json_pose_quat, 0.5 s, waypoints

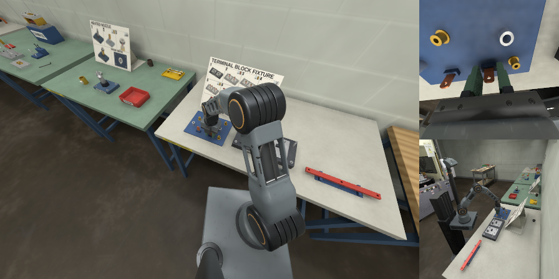R 477 215 38, 0 0 -100, -33 -94 0, 30. Base. Camera 11 174 671, 55 6 -83, 10 -99 0
{"arm": {"position": [0.477, 0.215, 0.038], "rotation": [0.001, 0.986, -0.169, 0.002], "gripper": 0.030}, "base": [0.000, 0.000, 0.000]}

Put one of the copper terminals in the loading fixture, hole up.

{"arm": {"position": [0.477, 0.215, 0.037], "gripper": 0.001}}
